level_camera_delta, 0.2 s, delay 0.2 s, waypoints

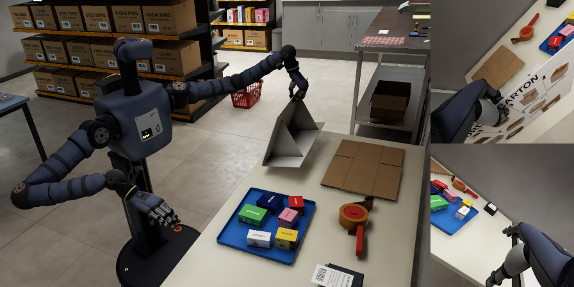R -251 826 940, 31 94 -15, 84 -34 -42, 96, tips 15 -12 123, 21 106 124, 4 106 125, -13 107 122, -28 104 102. L 313 697 1589, -24 95 18, -77 -30 57, 0, tips 16 -38 124, 22 -50 125, 5 -49 124, -12 -47 121, -27 -50 109. Base. Camera 1786, -4 49 87, 100 9 0

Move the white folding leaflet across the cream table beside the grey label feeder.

R500499501500500500500t500500500i500500500m500500500r500500500l500500500 L497476501501500500500t503465481i497521490m500507496r501503499l500500500 B500500500
